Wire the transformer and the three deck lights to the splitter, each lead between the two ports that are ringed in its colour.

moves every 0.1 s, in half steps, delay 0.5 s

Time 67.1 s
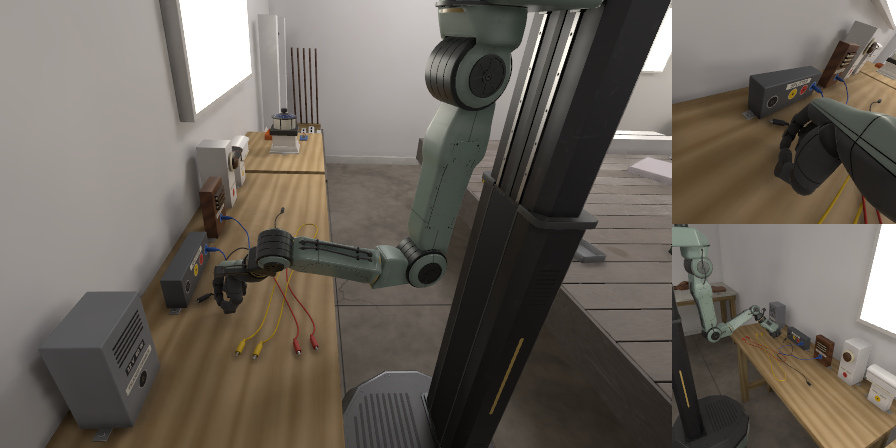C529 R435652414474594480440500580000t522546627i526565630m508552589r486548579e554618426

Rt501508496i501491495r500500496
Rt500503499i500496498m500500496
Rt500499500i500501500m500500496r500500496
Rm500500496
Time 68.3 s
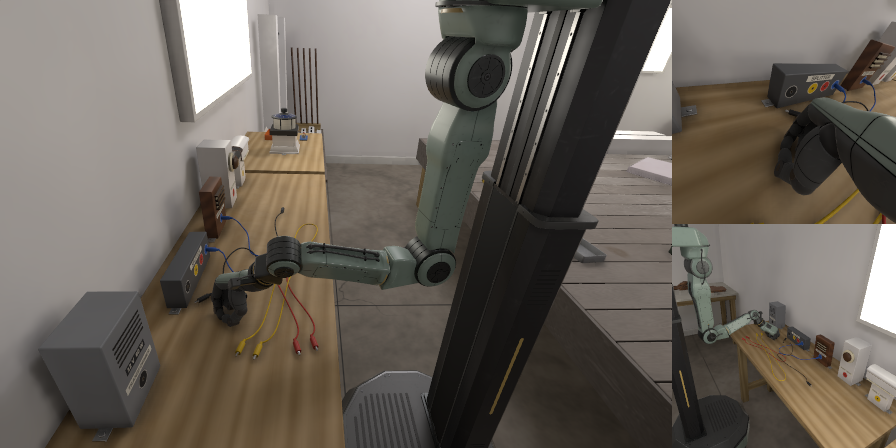C529 R436658411475594476431500572000t522544628i525566631m508552583r486548574e557618426

Rt500501500i500499500
Rt500501500
hold
hold
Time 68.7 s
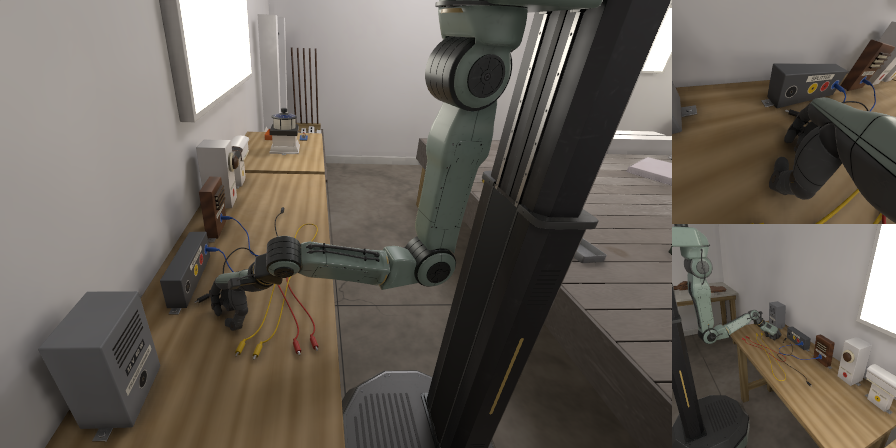C529 R436658411475594476431500572016t522531629i523581630m508552589r486548580e557618426

R500494500
R500476500
R507458507
R523450523
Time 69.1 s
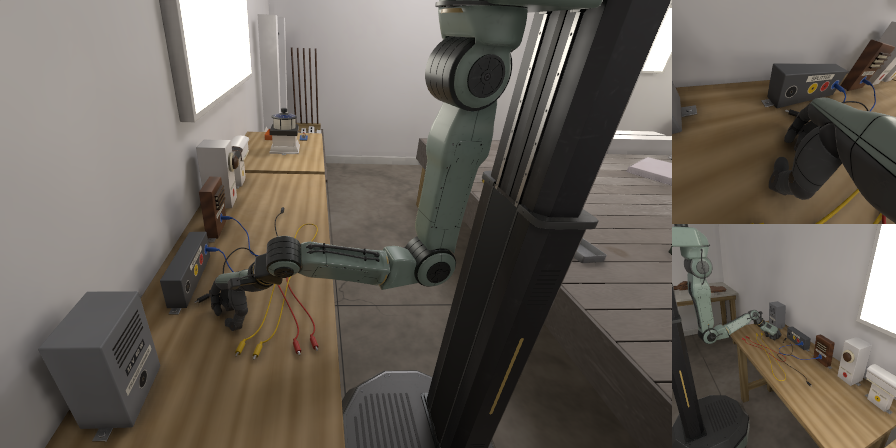C529 R436658411475594476431500572016t522532629i523581630m507553590r486548580e557618426

R535454534
R535462534
R527474525
R512488514
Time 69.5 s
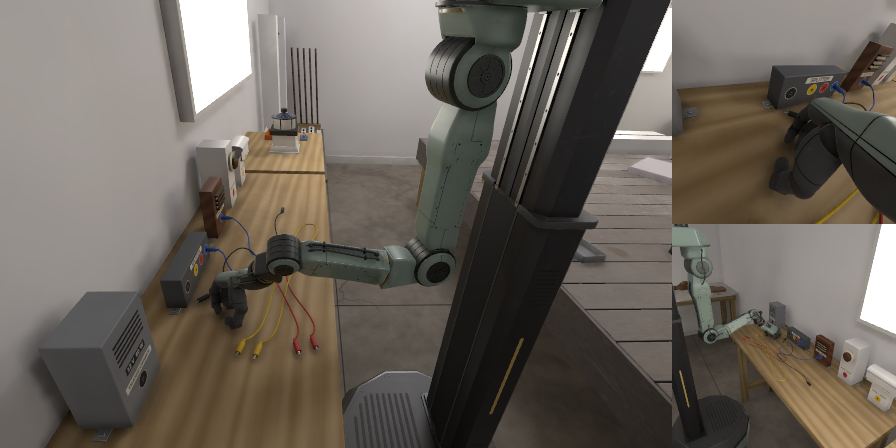C529 R436653411475594476431500572016t522532629i523581630m507553590r486548580e557618426

R502498503
hold
hold
hold
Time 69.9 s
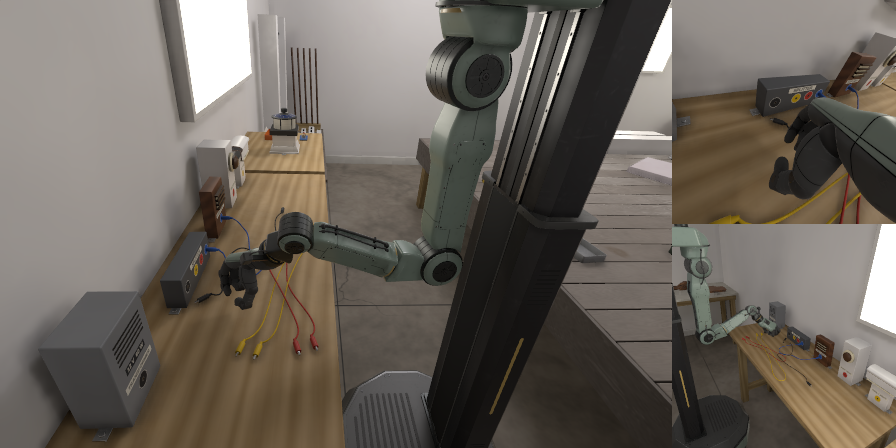C529 R443645418475594476431500572016t522532629i523581630m507553590r486548580e563618427

hold
hold
hold
hold
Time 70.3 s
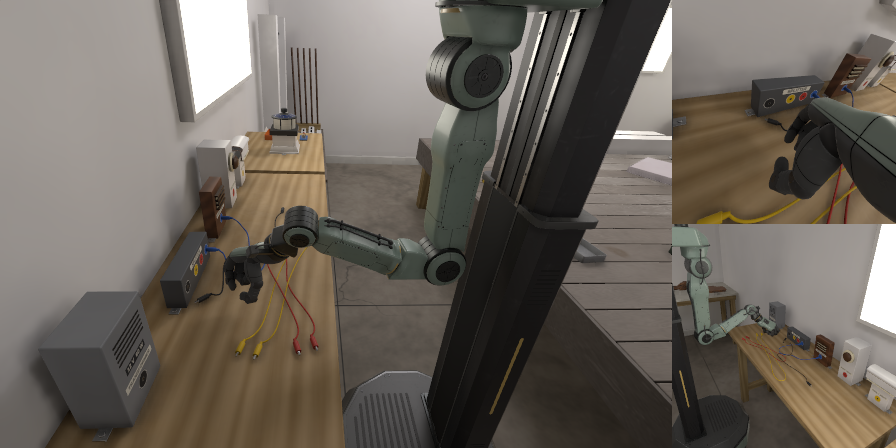C529 R444644419475594476431500572016t522532629i523581630m507553590r486548580e563618427

hold
hold
hold
hold
